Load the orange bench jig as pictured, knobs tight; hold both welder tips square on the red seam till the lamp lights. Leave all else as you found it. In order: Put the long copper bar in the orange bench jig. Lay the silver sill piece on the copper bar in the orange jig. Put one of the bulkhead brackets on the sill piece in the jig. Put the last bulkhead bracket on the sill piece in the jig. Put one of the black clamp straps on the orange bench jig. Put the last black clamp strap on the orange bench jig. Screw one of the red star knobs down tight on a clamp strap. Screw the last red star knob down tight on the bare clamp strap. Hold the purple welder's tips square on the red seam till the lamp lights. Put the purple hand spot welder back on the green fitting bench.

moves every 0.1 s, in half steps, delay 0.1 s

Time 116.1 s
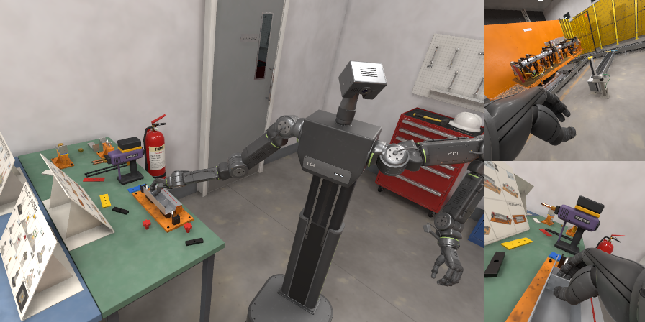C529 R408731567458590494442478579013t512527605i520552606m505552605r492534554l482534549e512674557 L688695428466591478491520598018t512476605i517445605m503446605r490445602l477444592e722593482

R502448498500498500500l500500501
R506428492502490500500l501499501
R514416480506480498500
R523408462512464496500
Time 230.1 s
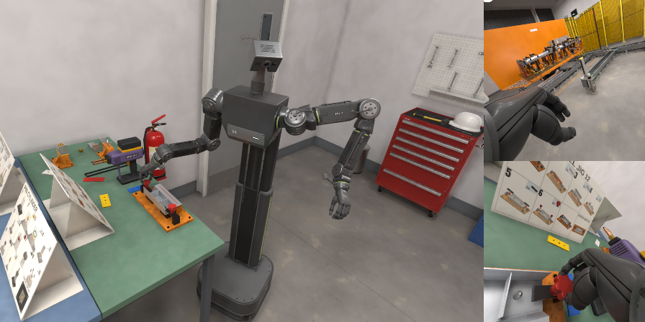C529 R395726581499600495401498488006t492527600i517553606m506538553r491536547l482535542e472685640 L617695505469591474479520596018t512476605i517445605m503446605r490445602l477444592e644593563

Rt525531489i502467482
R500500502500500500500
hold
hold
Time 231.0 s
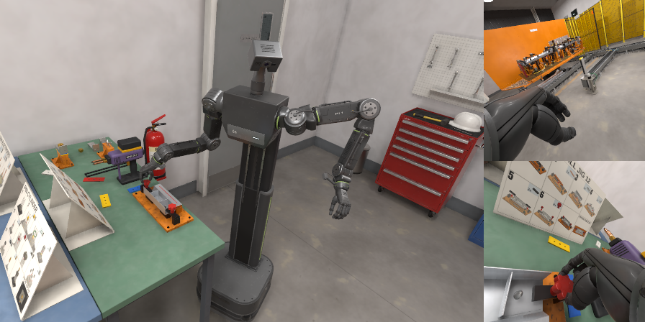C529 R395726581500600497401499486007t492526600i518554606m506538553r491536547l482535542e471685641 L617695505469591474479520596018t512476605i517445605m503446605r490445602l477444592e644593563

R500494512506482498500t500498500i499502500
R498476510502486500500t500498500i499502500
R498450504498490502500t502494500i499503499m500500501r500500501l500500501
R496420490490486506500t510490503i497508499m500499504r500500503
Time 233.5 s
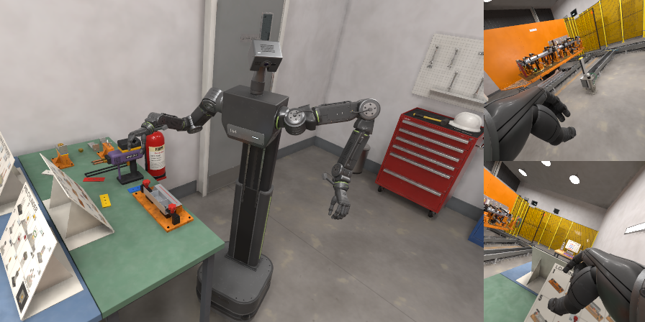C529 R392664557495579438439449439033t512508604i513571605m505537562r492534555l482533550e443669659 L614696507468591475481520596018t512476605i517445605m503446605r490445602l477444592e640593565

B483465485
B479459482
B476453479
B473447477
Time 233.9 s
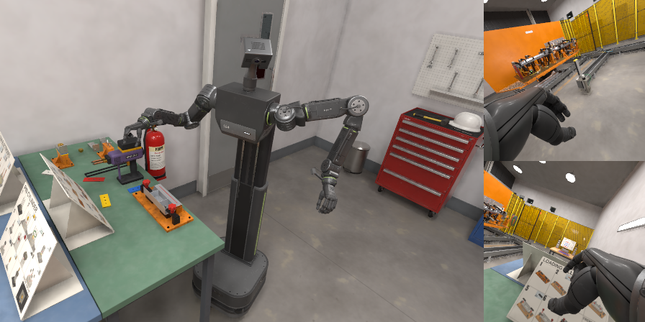C529 R380664576493579439437449442033t512508604i513571605m505537562r492534555l482533550e434669678 L600695517467591476485520597018t512476605i517445605m503446605r490445602l477444592e628593574

B471443475
B469440474
B468437472
B468435471
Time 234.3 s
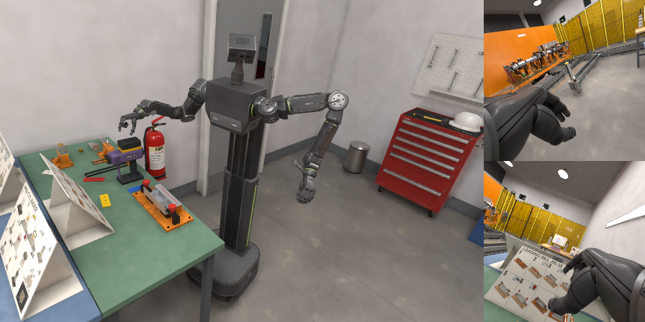C529 R363664609488579439433449447033t512508604i513571605m505537562r492534555l482533550e424669708 L578695534466591478492520598018t512476605i517445605m503446605r490445602l477444592e609593590

B467435472
B467436472
B468438473
B471441474
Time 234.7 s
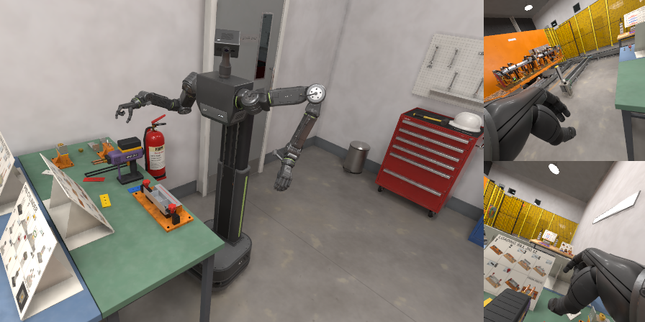C529 R344664653482578440428449454033t512508604i513571605m505537562r492534555l482533550e416669741 L551695558464591482501520598018t512476605i517445605m503446605r490445602l477444592e590593608

B473445476
B475450478
B477456481
B481462484
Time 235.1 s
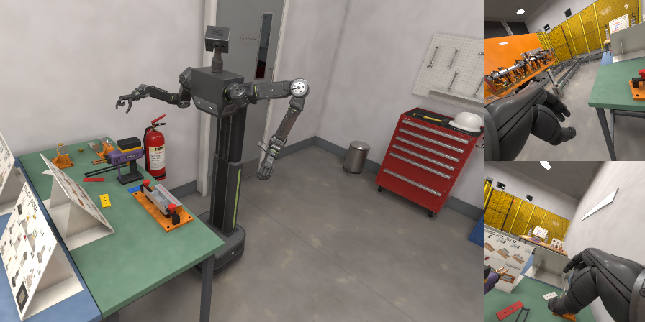C529 R334664682479578441425449458033t512508604i513571605m505537562r492534555l482533550e411669767 L535695574463591484507520598018t512476605i517445605m503446605r490445602l477444592e576593623

R504498494 B485469487
B489477490
B493486493
B497494497
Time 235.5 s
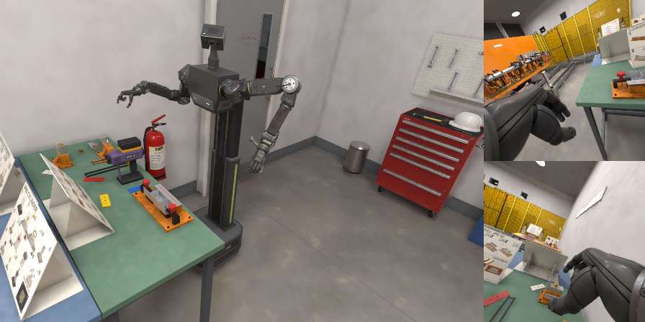C529 R329664700477578442424449461033t512508604i513571605m505537562r492534555l482533550e409669780 L526694586462591485510520597018t512476605i517445605m503446605r490445602l477444592e570593631

hold
hold
hold
hold
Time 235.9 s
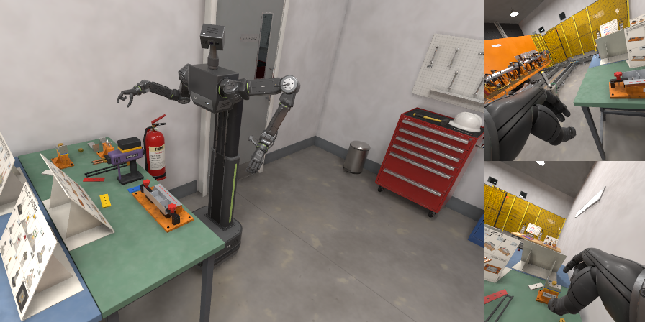C529 R330664699477579443424449461033t512508604i513571605m505537562r492534555l482533550e409669780 L527695585462591485510520597018t512476605i517445605m503446605r490445602l477444592e570593631

hold
hold
hold
hold
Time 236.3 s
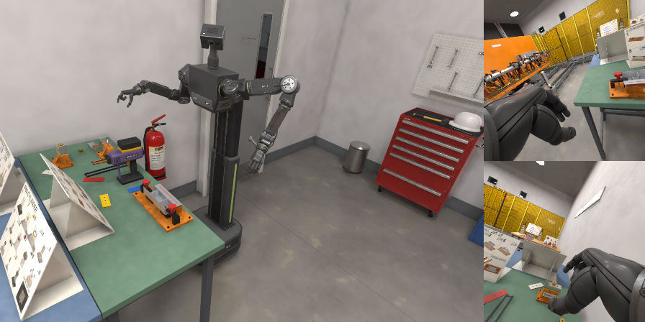C529 R330664700477578442424449461033t512508604i513571605m505537562r492534555l482533550e409669780 L526695585462591485510520597018t512476605i517445605m503446605r490445602l477444592e570593631

hold
Rt500498501i500502501m500500503r500500501
Rt500493501i502508501m499503516r500497508l501498504
Rt501487500i504513500m498520535r499508532l501499520
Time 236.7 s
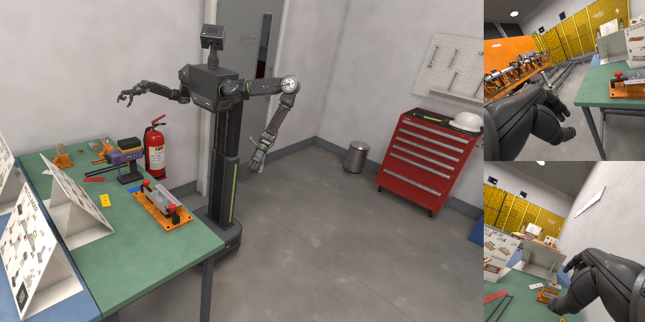C529 R330664700477578443424449461037t512506605i513573606m505536567r492533557l482533550e409669780 L526695585462591485510520597018t512476605i517445605m503446605r490445602l477444592e570593631

Rt501484498i505513499m499539538r496535546l498517538
Ri502508499m499549527r498551538l493547535
Ri502506499m500532510r499547517l493552519
Ri501504499m500517500r500529501l496537501
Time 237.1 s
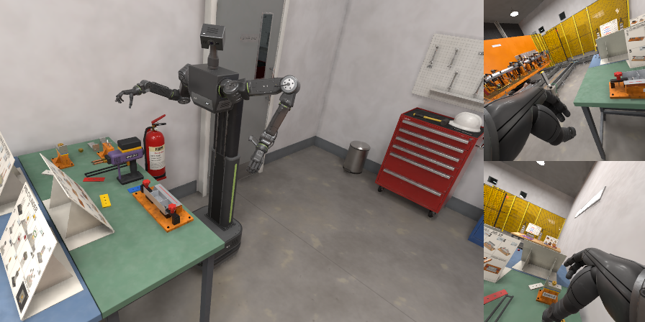C529 R330664700477578443424449461078t513491603i517586605m503577606r489570604l478559591e409669780 L526695585462591485510520597018t512476605i517445605m503446605r490445602l477444592e570593631

Rm500508499r500514498l500517494
Rt500499500l500508496
Rl500504498
Rl500502499
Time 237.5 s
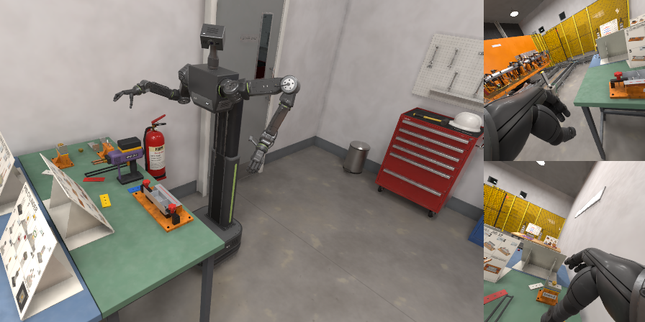C529 R330664700477578443424449461081t513489603i518588604m503590605r489590602l476588586e409669780 L526695585462591485510520597018t512476605i517445605m503446605r490445602l477444592e570593631

hold
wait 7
R484524502496500488500
R470552503495500474500
R454588497489498456500
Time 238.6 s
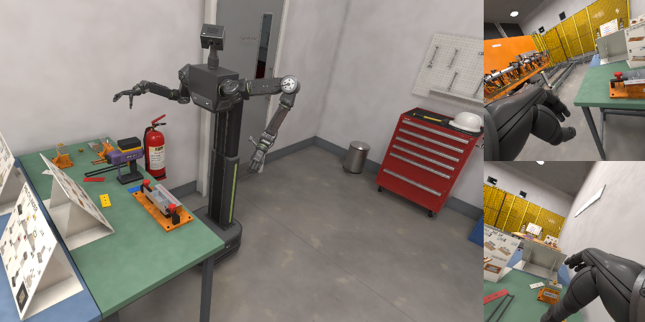C529 R328667700482579441421453461081t513489603i518588604m503590605r489590602l476588586e408668780 L527695585462591485510520597018t512476605i517445605m503446605r490445602l477444592e570593631

R450612489485496446500
R463624469481490444500
R481626450477486447500
R504618428475482453500
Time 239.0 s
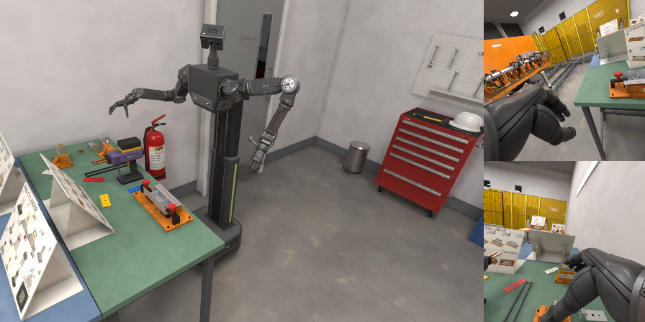C529 R322690693514572432411478460081t513489603i518588604m503590605r489590602l476588586e399668776 L526695585462591485511520597018t512476605i517445605m503446605r490445602l477444592e570593631

R518610414473480459500
R530598403471478463500
R540588393469476469500
R546578387469476473500
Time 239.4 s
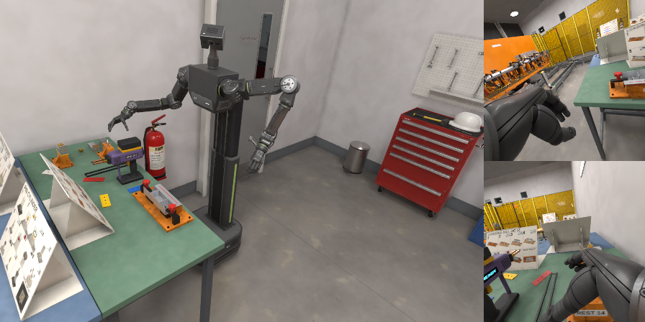C529 R327705679535556425413489452081t513489603i518588604m503590605r489590602l476588586e395677761 L526695585462591485510520597018t512476605i517445605m503446605r490445602l477444592e570593631

R551570383468476477500
R555564383468476479500
R559560383468478481500
R558554389468480483500
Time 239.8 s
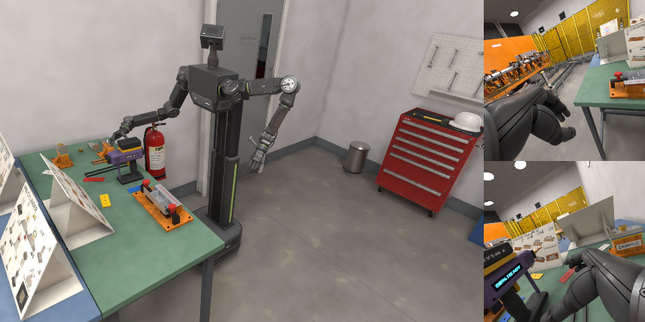C529 R337716659552535422420490441081t513489603i518588604m503590605r489590602l476588586e394684740 L526695585462591485510520597018t512476605i517445605m503446605r490445602l477444592e570593631

R556548397472482485500
R546536419478486490500
R533526443484490492500
R517514470
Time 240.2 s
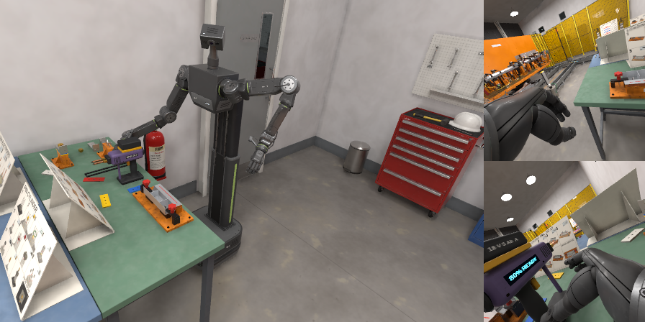C529 R346723643562519424424487436081t513489603i518588604m503590605r489590602l476588586e392684723 L526695585462591485510520597018t512476605i517445605m503446605r490445602l477444592e570593631

R508508488
R502502500
hold
hold
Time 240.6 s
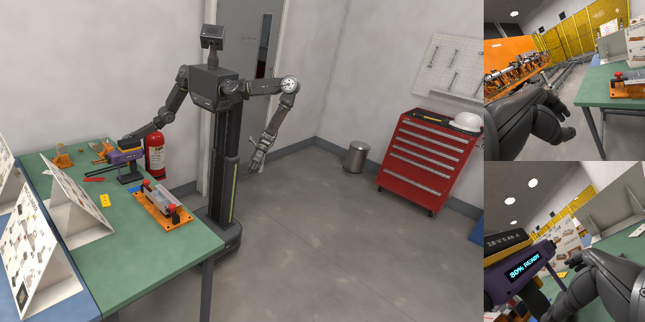C529 R347723641562517424425487435081t513489603i518588604m503590605r489590602l476588586e392684720 L526695585462591485510520597018t512476605i517445605m503446605r490445602l477444592e570593631

hold
hold
R500498504
hold
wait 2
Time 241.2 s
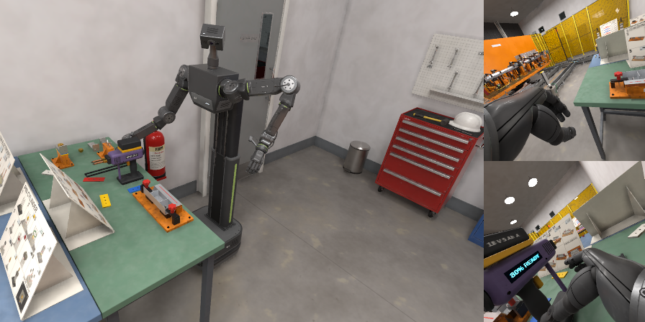C529 R347723641562518424425487435081t513489603i518588604m503590605r489590602l476588586e392684721 L526695585462591485510520597018t512476605i517445605m503446605r490445602l477444592e570593631

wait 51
R514502488498498500500
R529504471
R541506455
R545506449
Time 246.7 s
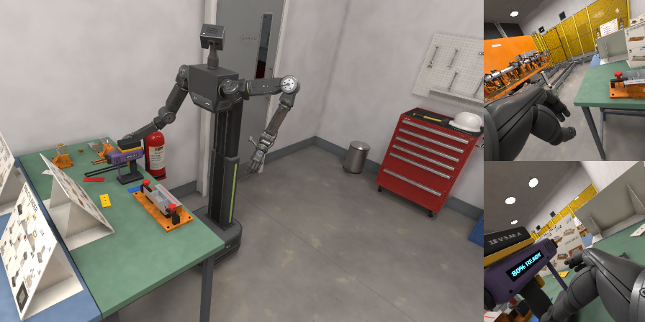C529 R349724638563517424425486435081t513489603i518588604m503590605r489590602l476588586e394685718 L526695585462591485510520597018t512476605i517445605m503446605r490445602l477444592e570593631

R545506449
R543506453
R541506455
R539506457498498502500
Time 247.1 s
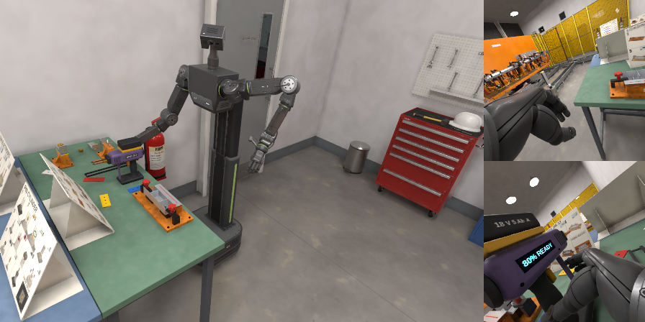C529 R357725629563517424426486435081t513489603i518588604m503590605r489590602l476588586e398686714 L526695585462591485510520597018t512476605i517445605m503446605r490445602l477444592e570593631

R539506455
R539504455
R535504461500500500500
R529502467
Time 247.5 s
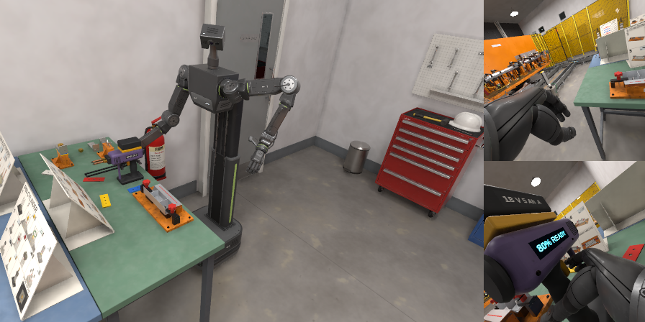C529 R365726620564517425426485434081t513489603i518588604m503590605r489590602l476588586e401686709 L526695585462591485510520597018t512476605i517445605m503446605r490445602l477444592e570593631

R516502480
hold
hold
Rt500502501
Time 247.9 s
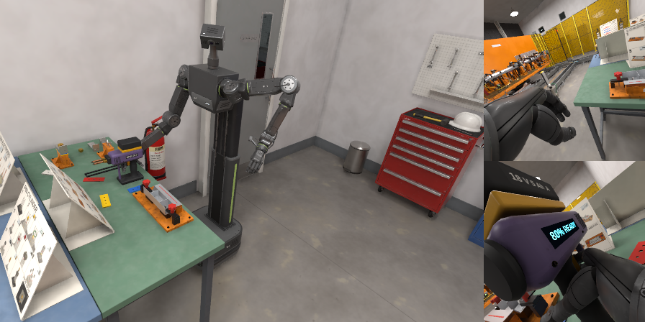C529 R367727618564516425426485434081t513488603i518589604m503590605r489590602l476588586e402685707 L526695585462591485511520597018t512476605i517445605m503446605r490445602l477444592e570593631

Rt500507502m500497500r500497500l500499501
Rt500507502m500495500r500495500l500497502
Rm500494500
Rt500504501m500494500r500495500l500497502
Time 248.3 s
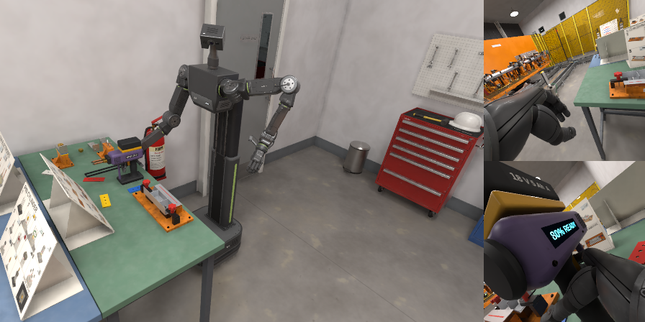C529 R367727618563517425426485434081t513491604i518589604m503586605r489587602l476586587e402685708 L526695585462591485511520597018t512476605i517445605m503446605r490445602l477444592e570593631

Rm500494500r500495500l500496502
Rm500495500r500495500
Rm500495500r500495500l500497502
Rm500495500r500495500l500497501
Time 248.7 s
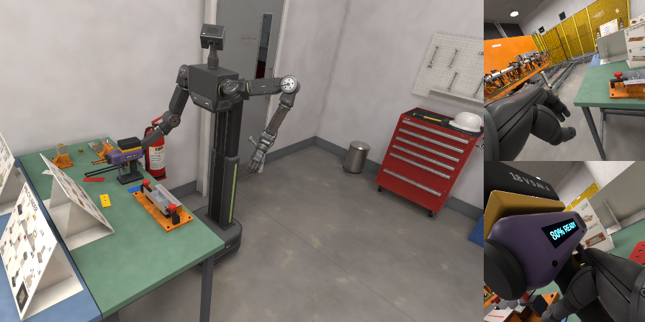C529 R367727618563517425426485434079t513492604i518589604m503579605r489580602l476582589e402685707 L526695585462591485510520597018t512476605i517445605m503446605r490445602l477444592e570593631

Rm500495500r500495500l501496501
Rm500495500r500495500l500495502
Rm500495500r500495500l500495501
Rm500495500r500495500l500495500
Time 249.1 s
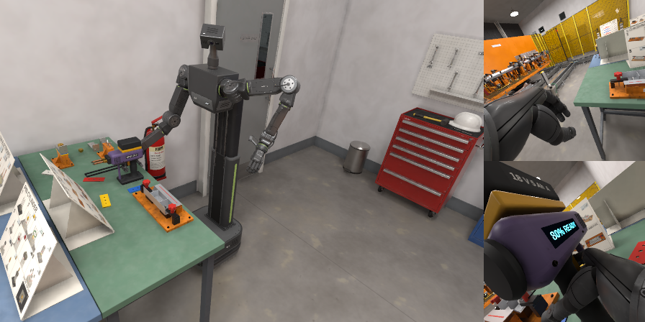C529 R367727618563517425426485434076t513492604i518589604m504573605r489574602l477574592e402685707 L526695585462591485510520597018t512476605i517445605m503446605r490445602l477444592e570593631

Rm500495500r500495500
Rm500495500r500495500l500497500
Rm500495500r500495500l500495500
Rm500495500r500495500
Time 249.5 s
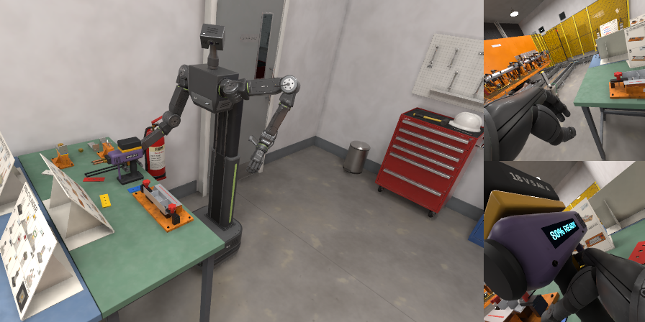C529 R367727618563517425426485434074t513492604i518589604m504568605r489569602l477570592e402685708 L526695585462591485510520597018t512476605i517445605m503446605r490445602l477444592e570593631

Rm500495500r500495500l500496500
Rm500495500r500495500l500496500
Rm500495500r500495500l500496500
Rm500495500r500495500l500496500
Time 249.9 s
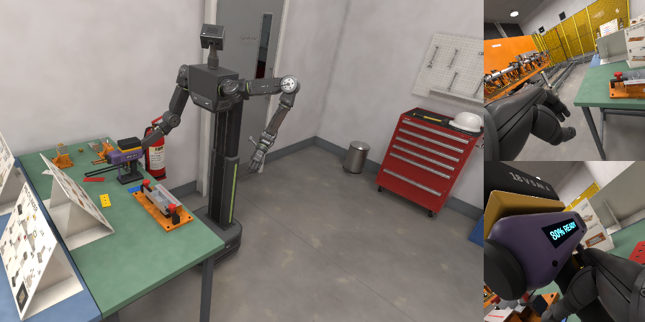C529 R367727618563517425426485434071t513492604i518589604m504562605r489563602l477564592e402685708 L526695585462591485510520597018t512476605i517445605m503446605r490445602l477444592e570593631

Rm500495500r500495500l500496500
Rm500495500r500495500l500496500
Rm500495500r500495500l500495500
Rm500495500r500495500l500495500
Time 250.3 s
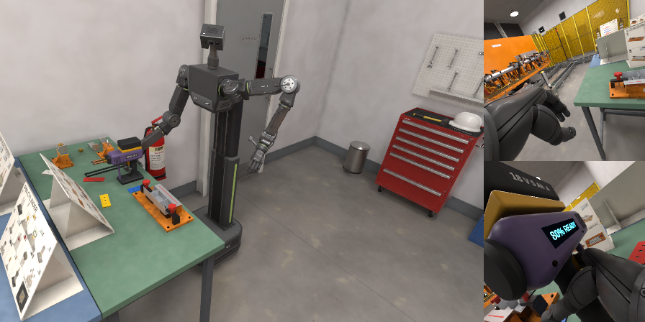C529 R367727618563517425426485434068t513492604i518589604m504556605r489557602l477559592e402685708 L526695585462591485510520597018t512476605i517445605m503446605r490445602l477444592e570593631

Rm500495500r500495500l500495500
Rm500495500r500495500l500495500
Rm500495500r500495500l500495500
Rm500495500r500495500l500495500
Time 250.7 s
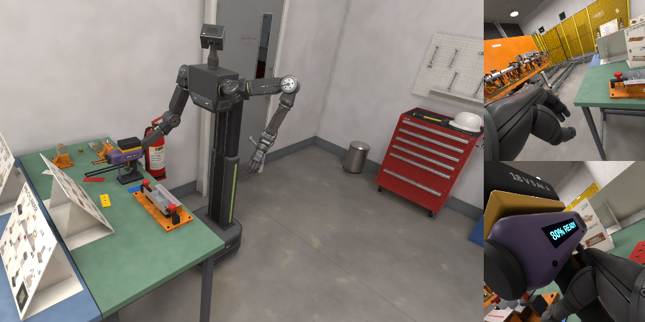C529 R367727618563517425426485434065t513492604i518589604m504549605r489550602l477552592e402685708 L526695585462591485510520597018t512476605i517445605m503446605r490445602l477444592e570593631

Rt500511502i500496501m500499499r500510500l499509500
Rt500524503i499490503m500497498r500516500l500515500
Rt501537500i499484503m500495496r500515500
R502500496t501535499i500485503m500494497
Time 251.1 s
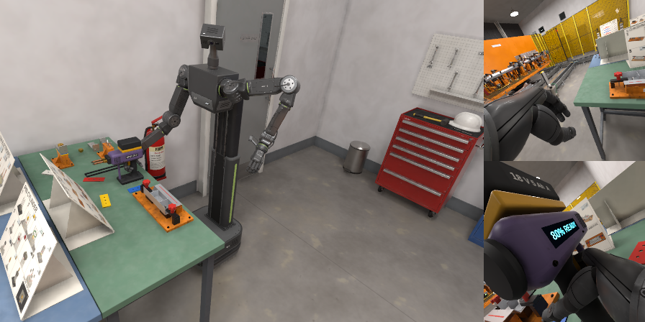C529 R367727619563517425426485434044t513507606i517581607m504546604r489562602l476563592e402686708 L526695585462591485510520597018t512476605i517445605m503446605r490445602l477444592e570593631

Rt501526496i500484502m500492497r500501500l500501500
Rt501525491i500478496m501483496r500493500l500494500
R498492496i500477496m501485497r500488500l500488500
R498480496500500500500i500483496
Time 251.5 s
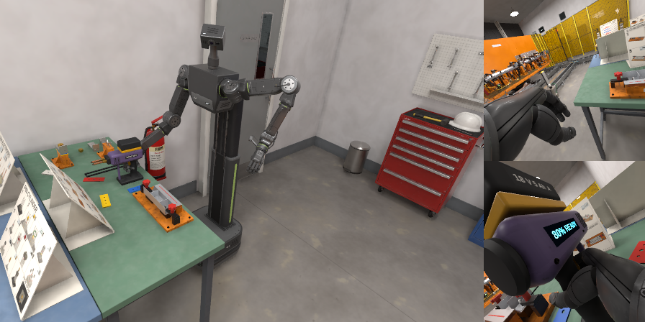C529 R367727618564517425426486434021t514517604i517560606m503541605r489558603l476560592e403686707 L526695585462591485510520597018t512476605i517445605m503446605r490445602l477444592e570593631

R498470496t500523493i500500499m502484492
R496462496500500500500t500524494i500506502m502485493
R498464500t502525494i500501501m502488495
R500466506
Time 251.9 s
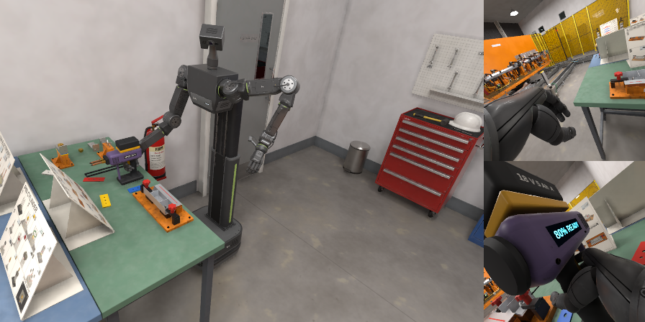C529 R367723616564516425426488434023t516516603i517563606m502541606r489552602l477553592e404687709 L526695584462591486510520597018t512476605i517445605m503446605r490445602l477444592e570593632

hold
hold
hold
hold
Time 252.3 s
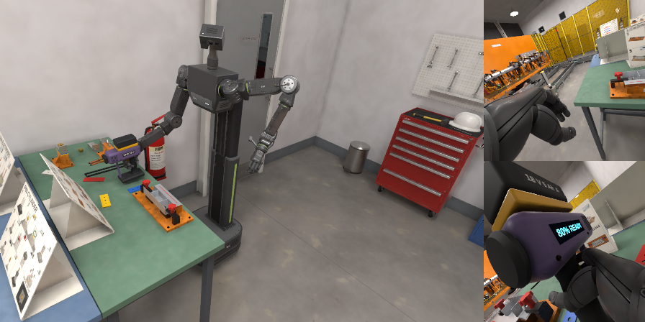C529 R367721617564515425426488434023t516516604i516562605m501541606r489552602l477553592e405687711 L526695585462591485510520597018t512476605i517445605m503446605r490445602l477444592e570593632

R500468502
R500442504e497506534
R504416502502500504500e487506558
R512404500504500502500e473502569
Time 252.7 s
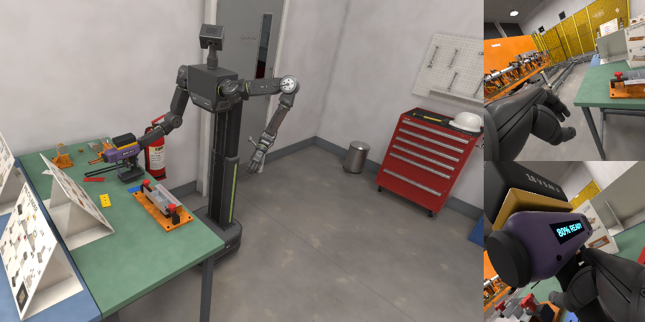C529 R366716616564516425425488434023t516516604i516562605m501541606r489552602l477553592e405688715 L526695584462591485511520597018t512476605i517445605m503446605r490445602l477444592e570592631

R528400493510500496500e467498567
R542400485514500490500e459492559
R556406477518500482500e453486547
R567414471522498478500e451484529
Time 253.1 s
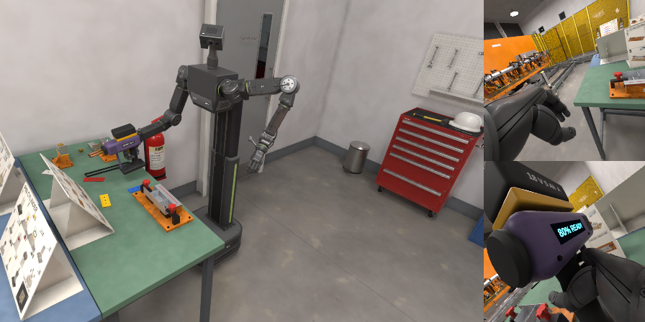C529 R371701614565517426425498434023t517516604i516562605m501541606r489552602l477553592e399687726 L526695585462591485511520597018t512476605i517445605m503446605r490445602l477444592e570593631

R573420470525498477500e466488507
R575424470525498477500e490496484
R573426470525500477500e513502464
R571426468525500477500e521504450
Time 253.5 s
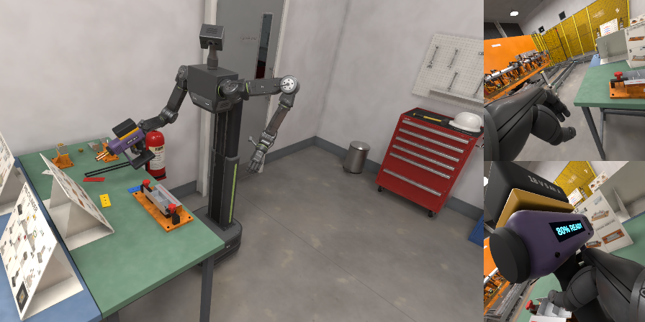C529 R384690608569516429428521434023t519517604i516564605m501541606r489552602l477553592e396686725 L526695585462591485510520597018t512476605i517445605m503446605r490445602l477444592e570593632

R569426467525500477500e507498446
R571428470527500477500e485490448
R571432470524498481500e469480447
R573434470524498481500e461472443
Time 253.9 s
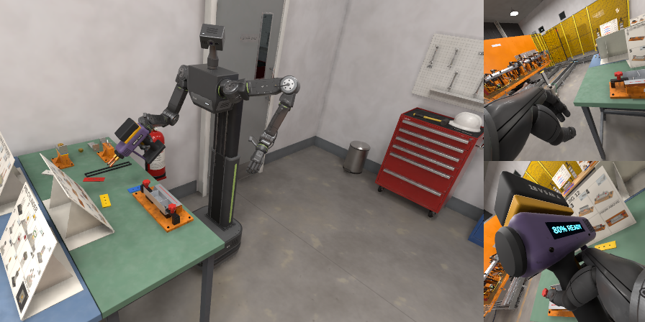C529 R398677601572515432435547441023t520518603i515566605m501541606r489552602l477553592e396685716 L526695584462591485510520597018t512476605i517445605m503446605r490445602l477444592e570593631

R573438470524498481500e459466439
R573442470524498479500e457462435
R573448470524498479500e459458433
R573454470524498479500e461454431
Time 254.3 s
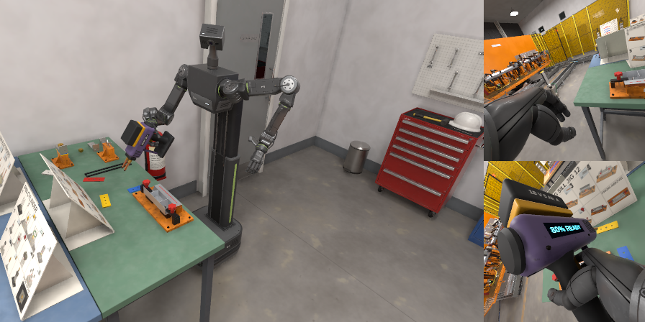C529 R409670596575513435444565448023t520519603i515566605m501541606r489552602l477553592e390679705 L526695585462591485510520597018t512476605i517445605m503446605r490445602l477444592e570593631

R573458470524498481500e465450431
R573462472522498480500e471448431
R573466472522498478500e475444431
R573468472522498478500e479442434
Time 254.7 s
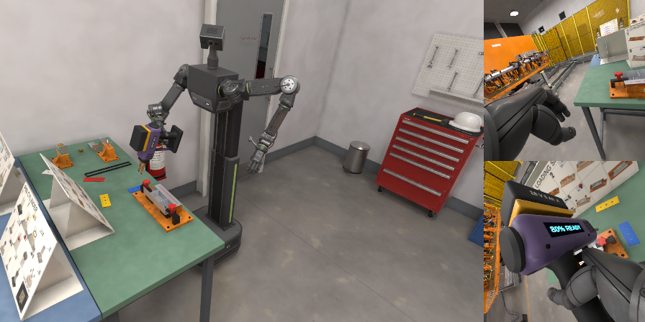C529 R422664590578510438457581460022t521519603i515567605m501541606r489552602l477553592e386671693 L526695584462591485510520597018t512476605i517445605m503446605r490445602l477444592e570592632

R571472470524498479500e483440434
R565478471522498482500e497450438
R548496481516500488500e509470458
R530510491508500496500e512490478
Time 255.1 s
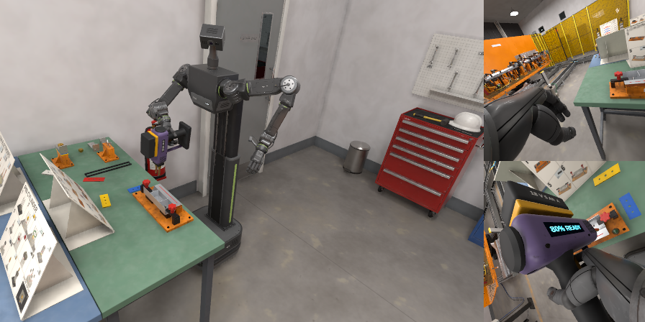C529 R434661584580507440472592474022t521519603i515568605m501541606r489552602l477553592e385664683 L526695584462591485510520597018t512476605i517445605m503446605r490445602l477444592e570592632

R512512500e508498492
R504504504e502500496
Re500496496
hold
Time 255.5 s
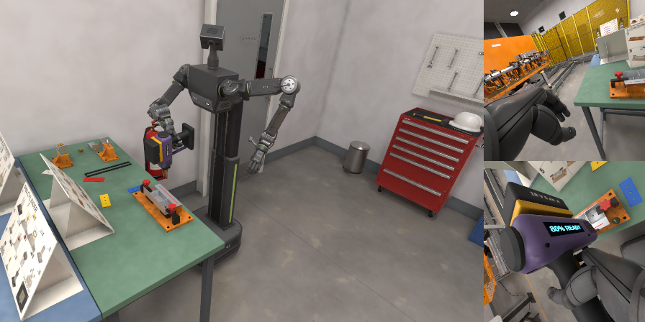C529 R437664583580506440476594477022t522520603i515568605m501541606r489552602l477553592e386665683 L526695585462591485510520597018t512476605i517445605m503446605r490445602l477444592e570592632

hold
hold
hold
hold
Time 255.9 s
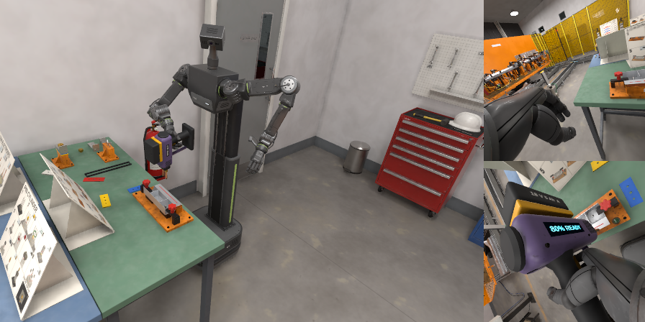C529 R437664583580506440476594477022t522520603i515568605m501541606r489552602l477553592e387664683 L526695584462591485510520597018t512476605i517445605m503446605r490445602l477444592e570592632

R500488508
hold
hold
hold
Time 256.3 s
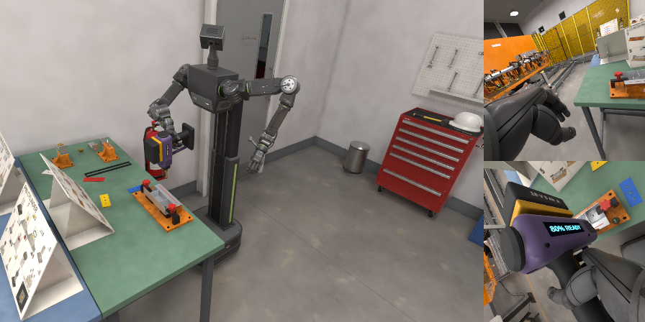C529 R437664583580506440476594477022t522520603i515568605m501541606r489552602l477553592e387664683 L526695584462591485510520597018t512476605i517445605m503446605r490445602l477444592e570592632

R502492506
hold
R500494508494500506500
R494500512490504506500
R490508516486508508500
R488512518482510508500
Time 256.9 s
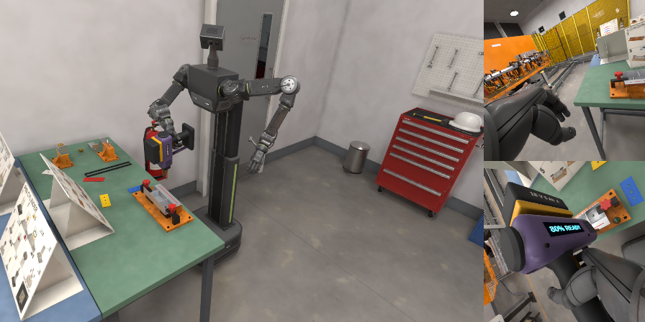C529 R436665583579504439476594475022t522520603i515568605m501541606r489552602l477553592e387666685 L526695584462591485510520597018t512476605i517445605m503446605r490445602l477444592e570592632

R486516518480510508500
R488514518480510508500
R488520518482510508500
R492530516484508506500
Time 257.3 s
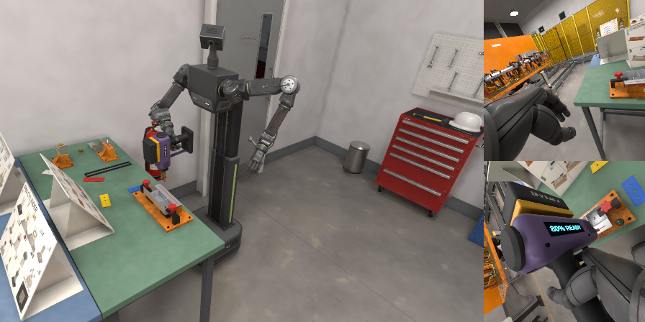C529 R434668585575498434475591468022t522520603i515568605m501541606r489552602l477553592e387672692 L526695585462591485510520597018t512476605i517445605m503446605r490445602l477444592e570592632

R494536512488506506500
R498536508
R500524506e502506508
R500512506e498500502
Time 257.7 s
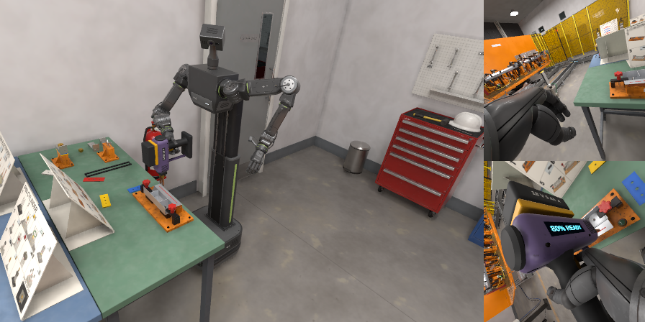C529 R433675586573494432474590464022t522520603i515569605m501541606r489552602l477553592e389675696 L526695585462591485510520597018t512476605i517445605m503446605r490445602l477444592e570592632

Re496496498
hold
hold
hold
